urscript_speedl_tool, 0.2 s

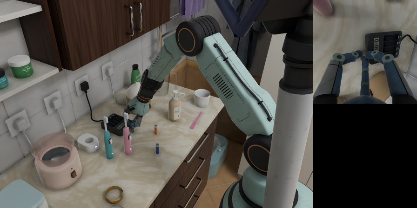R -117 761 948, -38 92 4, -39 -19 90, 10, tips 0 -15 146, 9 5 144, -11 8 146. Camera 814, 0 57 82, 100 0 0

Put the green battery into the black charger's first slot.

speedl(in_tool([0.004, 0.005, -0.055, -0.04, -0.03, 0.12]), a=5)
rq_move(255)
set_thumb([0.000, 0.000, 0.000])
set_index([0.000, 0.000, 0.000])
set_middle([0.000, 0.000, 0.000])
